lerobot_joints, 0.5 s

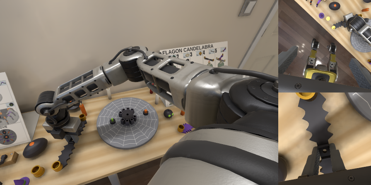R joints 79 21 -104 78 -98 70 -67, 484 -88 823, 1 0 -100, -80 -59 0, 22. L joints 151 11 -122 72 -31 99 -132, 400 64 1298, 0 0 -100, 0 -100 0, 110. Torso joints 437. Base. Head -48 41. Camera 97 -63 1318, 50 -56 -66, -74 -67 0
{"right_j1.pos": 78.8, "right_j2.pos": 21.0, "right_j3.pos": -103.9, "right_j4.pos": 78.2, "right_j5.pos": -97.5, "right_j6.pos": 70.4, "right_j7.pos": -66.7, "right_grip.pos": 20, "left_j1.pos": 151.1, "left_j2.pos": 11.5, "left_j3.pos": -122.0, "left_j4.pos": 72.0, "left_j5.pos": -30.6, "left_j6.pos": 99.3, "left_j7.pos": -132.3, "left_grip.pos": 100, "t1.pos": 436.7, "forward.pos": 0.0, "left.pos": 0.0, "turn_left.pos": 0.0, "pan.pos": -48.0, "tilt.pos": 41.2}

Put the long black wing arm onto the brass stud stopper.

{"right_j1.pos": 89.3, "right_j2.pos": 35.7, "right_j3.pos": -101.8, "right_j4.pos": 98.7, "right_j5.pos": -92.8, "right_j6.pos": 77.9, "right_j7.pos": -58.2, "right_grip.pos": 12, "left_j1.pos": 151.1, "left_j2.pos": 11.6, "left_j3.pos": -122.0, "left_j4.pos": 72.2, "left_j5.pos": -30.7, "left_j6.pos": 99.1, "left_j7.pos": -132.2, "left_grip.pos": 100, "t1.pos": 437.7, "forward.pos": -0.2, "left.pos": 0.0, "turn_left.pos": 0.0, "pan.pos": -48.0, "tilt.pos": 41.2}
